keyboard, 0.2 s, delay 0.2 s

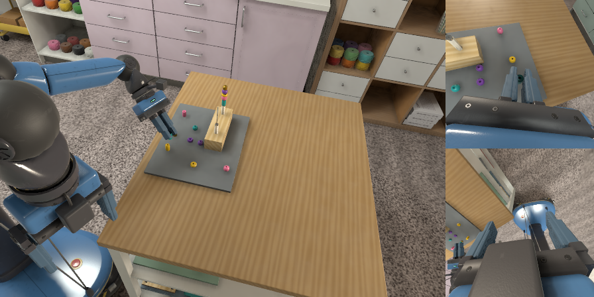R -182 427 216, 0 100 0, -60 0 -80, 94. L -116 654 671, 56 70 -44, -62 0 -79, 13. Base. Camera 771, 5 73 69, 100 -7 0

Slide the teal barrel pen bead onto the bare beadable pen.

L> d32 r26 w27 q8 x3
